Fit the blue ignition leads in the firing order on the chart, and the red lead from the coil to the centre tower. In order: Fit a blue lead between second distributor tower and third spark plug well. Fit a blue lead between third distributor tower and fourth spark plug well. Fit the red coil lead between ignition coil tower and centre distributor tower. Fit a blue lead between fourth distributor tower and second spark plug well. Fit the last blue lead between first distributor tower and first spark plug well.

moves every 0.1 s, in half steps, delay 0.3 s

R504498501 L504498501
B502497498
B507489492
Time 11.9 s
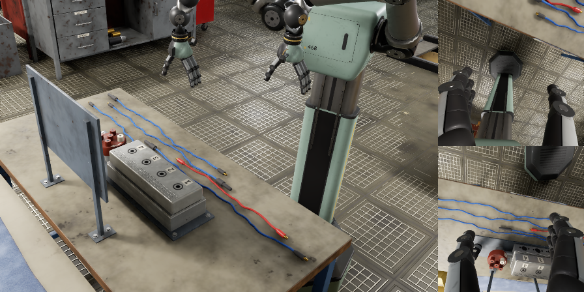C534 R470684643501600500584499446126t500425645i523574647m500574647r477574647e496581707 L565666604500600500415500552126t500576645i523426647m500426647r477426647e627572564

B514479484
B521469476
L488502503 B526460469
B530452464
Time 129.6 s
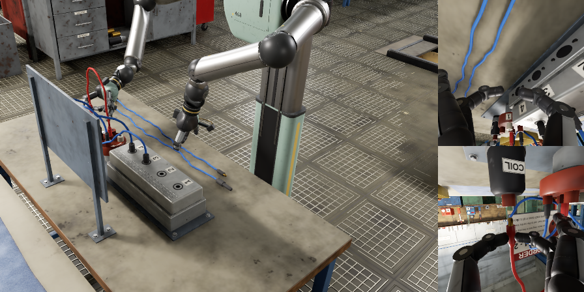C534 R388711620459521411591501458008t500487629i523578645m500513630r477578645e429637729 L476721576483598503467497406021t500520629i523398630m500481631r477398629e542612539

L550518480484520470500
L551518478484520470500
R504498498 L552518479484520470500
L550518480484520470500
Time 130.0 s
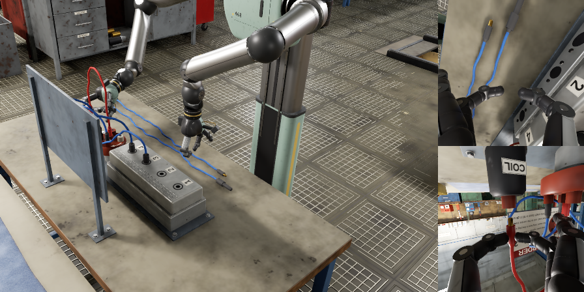C534 R387711620459518411591501458008t500487629i523578645m500513630r477578645e429637728 L487725572506600494453497412021t500520629i523398630m500481631r477398629e533611545

L551518481484520470500e445506548
L550516482484520470500
L547516483484520473500
L544516483486518477500
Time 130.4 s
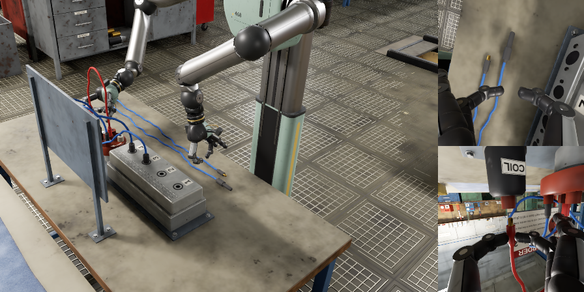C534 R388711620459518411591501458008t500487629i523578645m500513630r477578645e429638728 L498729567526594480440500420021t500520629i523398630m500481631r477398629e524612552

L540514484487514478500
L532510488490510484500
L523508491492508488500
L512502495495506493500
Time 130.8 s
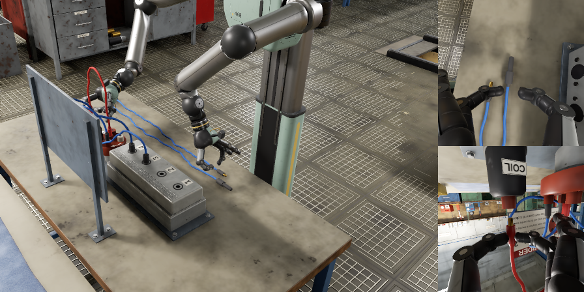C534 R388711620459518411591501458008t500487629i523578645m500513630r477578645e429638728 L508732563540585465429504429021t500520629i523398630m500481631r477398629e517617560

L506500500
hold
hold
hold
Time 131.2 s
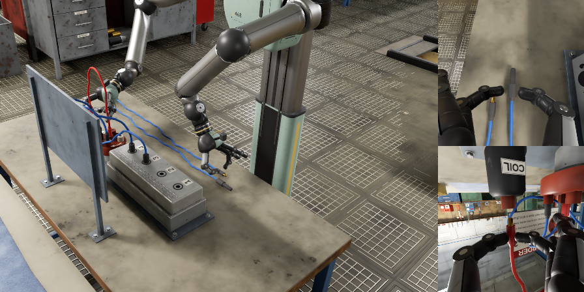C534 R388711620459518411591501458008t500487629i523578645m500513630r477578645e429638728 L511734561544580459426507433021t500520629i523398630m500481631r477398629e515620563

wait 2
R501506498 Lt500502500m500498500
R500514497502500501500 Lt500505500m500495500
R501516496
R501512496502502501500e499508480
R501508498
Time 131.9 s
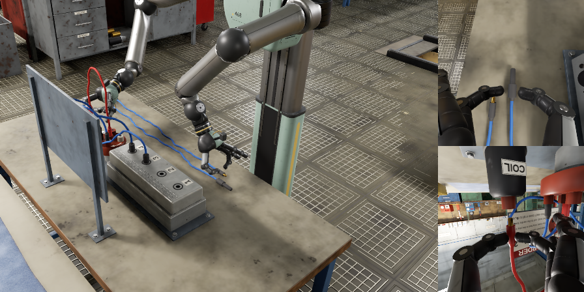C534 R387713620459519411591501458008t500487629i523578645m500513630r477578645e429639727 L511734561544580459426506433023t500521629i523398630m500480631r477398629e515620563

R503504500
hold
hold
hold
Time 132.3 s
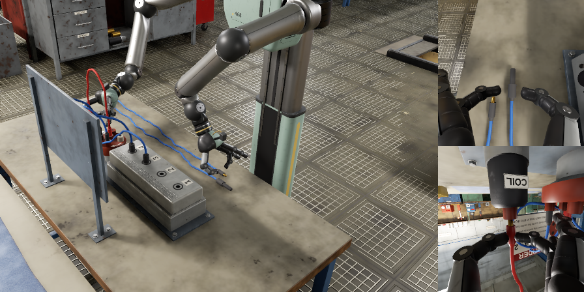C534 R387715619458519411591502458008t500487629i523578645m500513630r477578645e429640725 L511734561544580459426506433031t500525628i523398630m500477631r477398629e515619563

R503500500
hold
R504500501504500498500
R504504501
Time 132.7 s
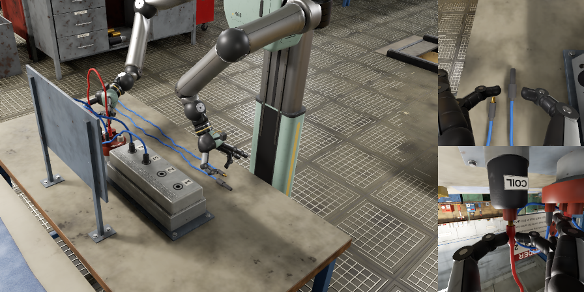C534 R387715619458519411590502457008t500487629i523578645m500513630r477578645e429640725 L511734561544580459426506433031t500525628i523398630m500476631r477398629e515620563

R504512501503500500500
R504516501
R504516501
R503520503 L503500500
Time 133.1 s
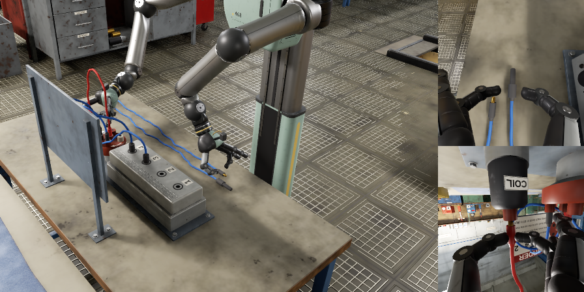C534 R387716619458520412590502457008t500487629i523578645m500513630r477578645e429640725 L511734561544580459426506433031t500525628i523398630m500476631r477398629e515620563

R503524503
R505524504
hold
hold
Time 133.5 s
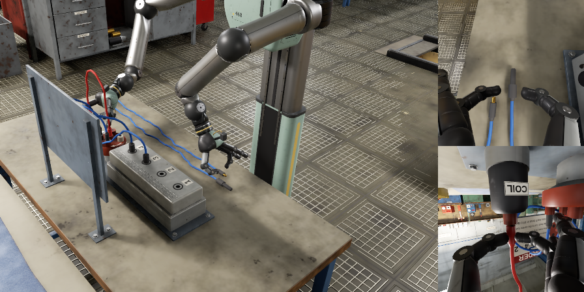C534 R387718619458520412590503457008t500487629i523578645m500513630r477578645e430642724 L512734561544580459426506433031t500525628i523398630m500476631r477398629e515620563

hold
hold
hold
R504510501
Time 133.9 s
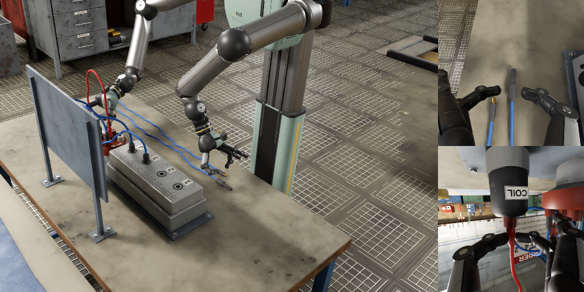C534 R387718619458520412590502457008t500487629i523578645m500513630r477578645e430642724 L512734561544580459426506433031t500525628i523398630m500476631r477398629e515620563

R504504501
R503498500
R503494500
R503492500
hold
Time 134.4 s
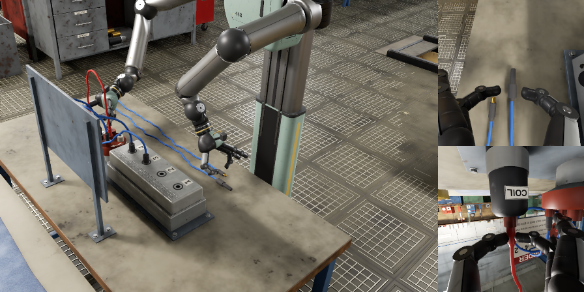C534 R387718619458521412590502458008t500487629i523578645m500513630r477578645e429641724 L511734561544580459426506433031t500525628i523398630m500476631r477398629e515620563

hold
R504494498t500510493m500484490 L504500501506500502500
R504496498t500500499m500499500 L504502501509498505500
R507496498t500499500m500501500 L506504500510498506500
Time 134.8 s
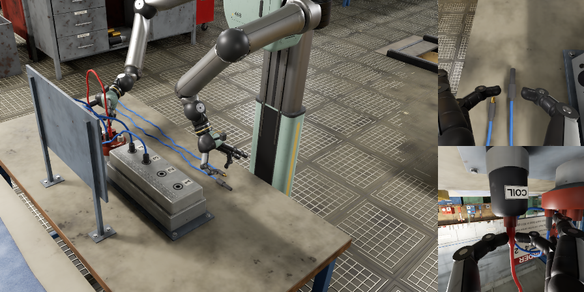C534 R387718619458522412590502458008t500487629i523578645m500513630r477578645e429641725 L511734561544580459426506433031t500525628i523398630m500476631r477398629e515620563

R508496499t500499500 L506504500509500505500
R513492509t500499500 L503502500506500502500
R517486523m500502500
R522478535t500495499i500502499m500505500r500502499 L502498501502500501500
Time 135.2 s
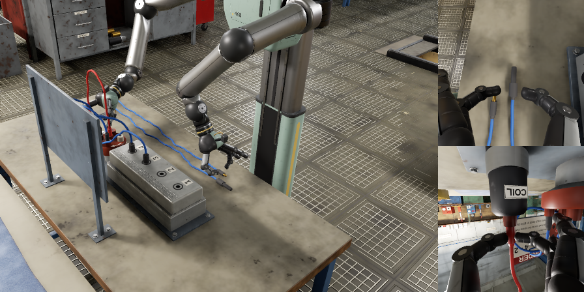C534 R387718619458521412590502457010t500485630i523578645m500514630r477578645e430641725 L512735561542584465426508433031t500525628i523398630m500476631r477398629e519618559

R524468545t500494499i500512493r500513493
R526454555503498500500i500514492r500517491 L503498500
R525448559506496500500t500497500i500514492r500516490e506440566
R518466558515488498500t500499500i500511492r500512491e508438560
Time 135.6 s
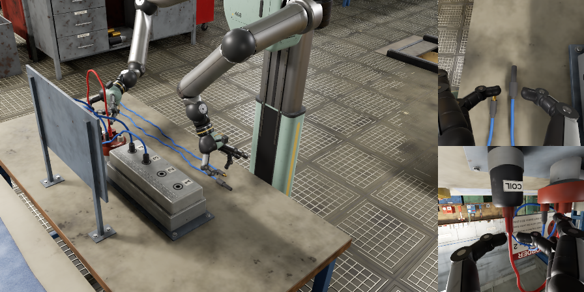C534 R391713626458521412590502457018t500482629i523581643m500517630r477581644e430636732 L511735561541584466426509433031t500525628i523398630m500476631r477398629e519618558

R510490556525480495500i500510492r500507494e516442561
R501506554529478494500r500509493e519454554
R498516548532478494500i500505496
R496518544532476494500r500504496
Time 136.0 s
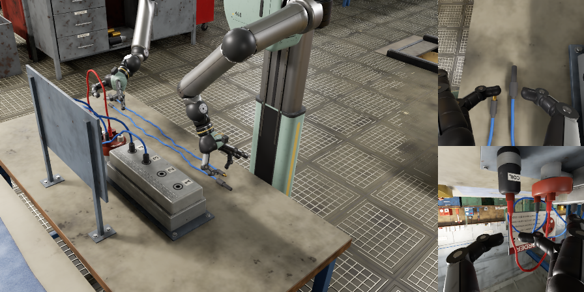C534 R395707639465532412594505465022t500479629i523597633m500519630r477596635e433623747 L511735561541585466426509433031t500525628i523398630m500476631r477398629e519618558

R497518543532476494500
R499516544532478494500
R499516544531478495500
R497518543531478495500
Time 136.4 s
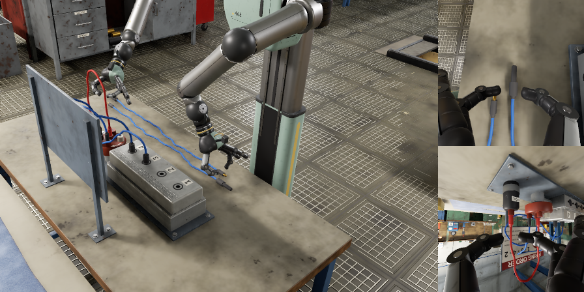C534 R394711649482553417598507483022t500479629i523602629m500519630r477602629e436616754 L511735561541584466426509433031t500525628i523398630m500476631r477398629e519618558

R497520543532478496500
R499520541533478499500
R499520541534478500500
R500518543533478502500
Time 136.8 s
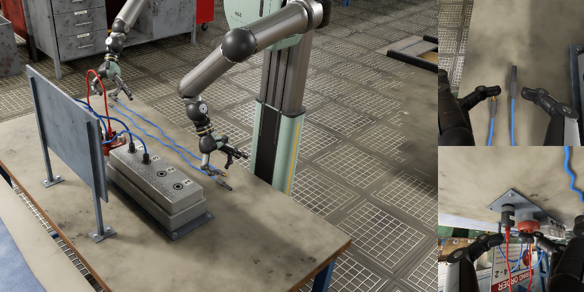C534 R393716659497571430600505501022t500479629i523602629m500519630r477603629e435613754 L511735561541584466426509433031t500525628i523398630m500476631r477398629e519618558

R500518543531478504500
R500520543533478505500
R500520543534478506500
R501520541533478508500
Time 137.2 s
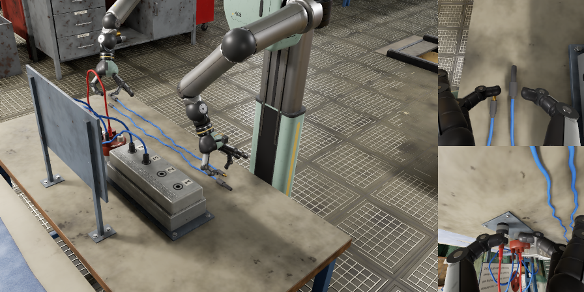C534 R393721669506586449598504519022t500479629i523602629m500519630r477603629e432611750 L511735561541585466426509433031t500525628i523398630m500476631r477398629e519618558

R500522540530478508500
R500520540532478509500e483506464
R503520542533478510500e487512470
R503520542531478511500
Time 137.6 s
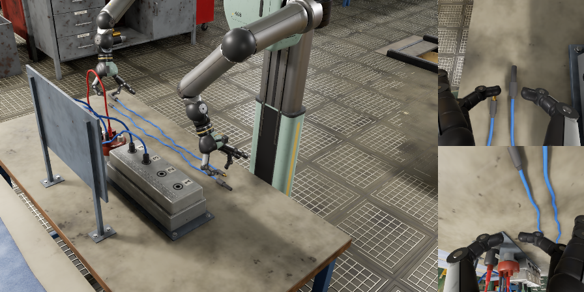C534 R392726679508596472593503536022t500479629i523602629m500519630r477603629e429610743 L511735561541585466426509433031t500525628i523398630m500476631r477398629e519618558

R501520541529478512500
R501520541529480512500
R503520540529480512500e493518475
R502516534525482511500e494518479
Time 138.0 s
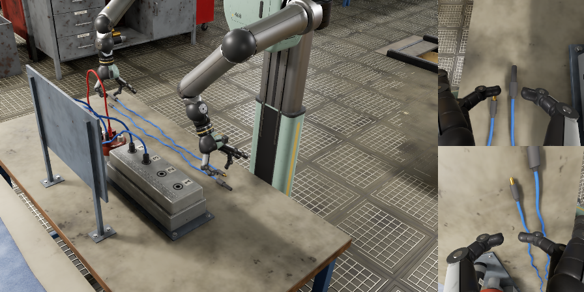C534 R392731689503600495586500551022t500479629i523602629m500519630r477603629e426611738 L511735561541585466426509433031t500525628i523398630m500476631r477398629e519618558

R502516531522484508500
R502512525518488507500
R503508518513490506500
hold
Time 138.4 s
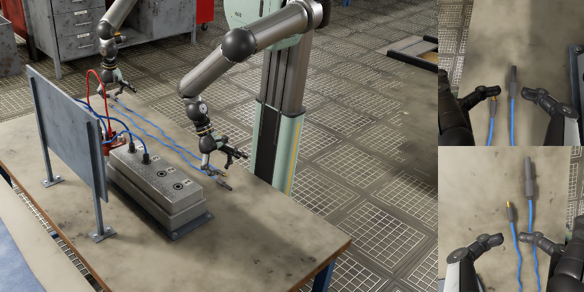C534 R391735697495599514578495563022t500479629i523602629m500519630r477603629e425614734 L511735561541584466426509433031t500525628i523398630m500476631r477398629e519618558

hold
hold
R499516504502500501500t500498500m500502500 L504518501500498500500
R495536506502498501500 L504540501
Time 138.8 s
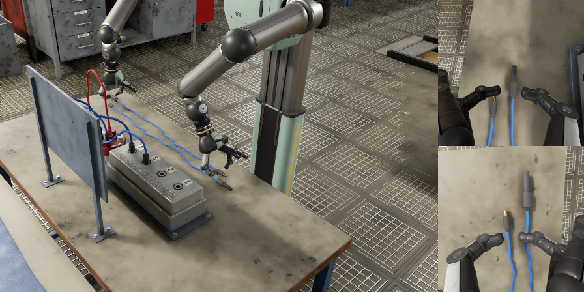C534 R391736700492598519575493566022t500479629i523602629m500519630r477603629e425614733 L511735561541585466426509433031t500525628i523398630m500476631r477398629e519618558

R495548506 L503552503500498500500
R496548505 L502548501499498502500
R500540503 L504540501
R503526503 L504528501
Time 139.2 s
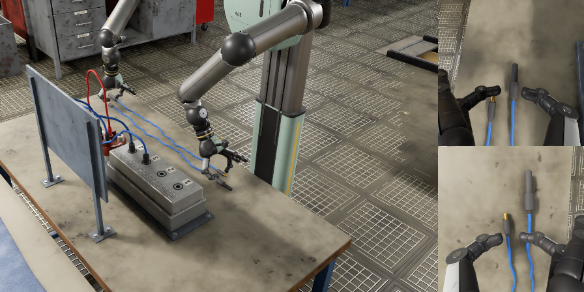C534 R390743701491598520575493566025t500478629i523602629m500521631r477603629e424618729 L511742562542584467427509432031t500525628i523398630m500476631r477398629e519623560

R504512501 L504514501
Lt500500501
hold
hold
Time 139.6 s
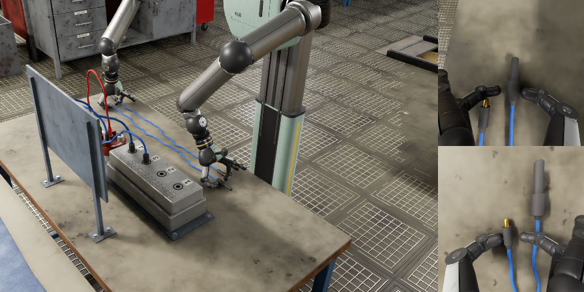C534 R390750701491598520575493566025t500478628i523602629m500521631r477603629e424621727 L511748562542584466427508432031t500525628i523398630m500476631r477398629e518628562

Rt500504501m500497500 Lt500497501m500504500
Rt500505501m500495500 Lt500496501m500505500
Lm500505500
Rt500503501m500495500 Lt500497501m500505500
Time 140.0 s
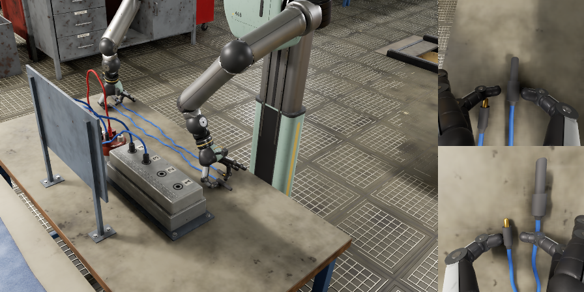C534 R390750701491598520575494566025t500478628i523602629m500521631r477603629e424622727 L511748561541585466427508432030t500524628i523398630m500477631r477398629e518628562

Rt500502501m500495500 Lt500498501m500505500
Rt500502501m500495500 Lt500498501m500505500
Rt500497501m500495500 Lt500497501m500505500
Rm500494500 Lt500501501m500501500
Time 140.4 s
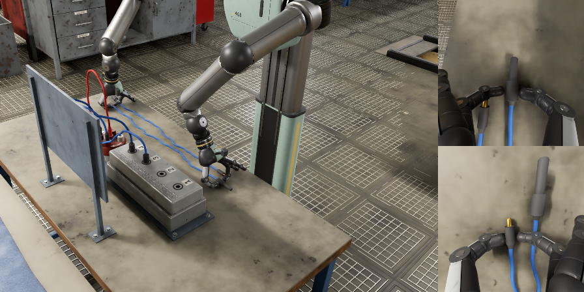C534 R390750701491598520574494566016t500483628i523602629m500516631r477603629e424622727 L511748562541585466427508432020t500521628i523398630m500483631r477398629e518628562

Lt500494497i500502502m500512493r500502502
Rt500498501m500494500 Lt500487493i500506505m500522484r500504503
Rt500504499m500494496r500499501 Lt500482489m500528478r500506505
Rt500512495i500496504m500483488r500496503 Li500506505m500526480r500506505
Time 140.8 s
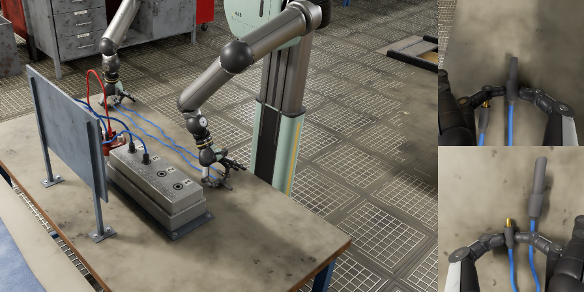C534 R390750701491598520574493566013t500481628i523602629m500512631r477603629e424622727 L511748562541585466427508432016t500520628i523398630m500486631r477398629e518628562

Rt500519490i500494505m500474479r500494505 Lt500481490i500506505m500528479r500506505
Rt500520488i500494505m500472477r500494505 Li500507505r500506505
Ri500494505m500472478r500494505 Li500507505r500506505
Ri500494505r500494505 Lm500529478r500506505
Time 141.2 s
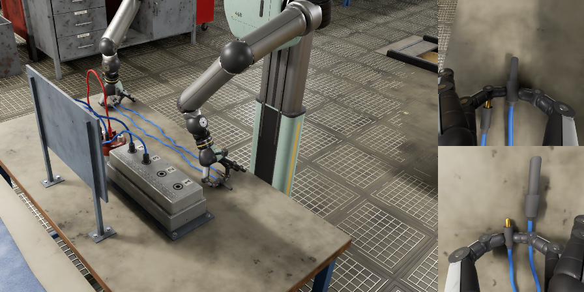C534 R390750701491598520574493566008t500484628i523600632m500509629r477599631e424622727 L512748562542585467427509432013t500518627i523405636m500487630r477400631e518629562

R503494500i500493505r500493505 L503496500i500504503
R501486498 L502486501
R503472497t500518488m500471477r500493504 L499472502i500501500r500506505
R505458494t500517489i500496503m500472479r500493504 L498460506t500484491i500499499m500528480r500507505
